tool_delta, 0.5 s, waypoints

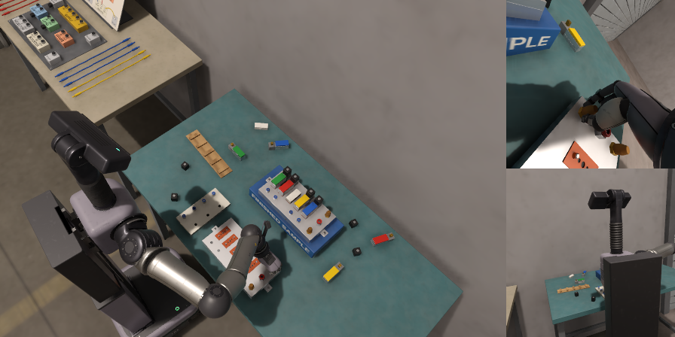R 121 1428 433, 2 100 0, 73 -1 -68, 3, tips 5 29 103, 15 50 105, 6 38 53, -9 36 47. Base. Camera 2323, 3 86 51, 100 -4 0

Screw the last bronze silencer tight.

R499500500500500500504t500496500i499503500m500500500r500500500 B500500500
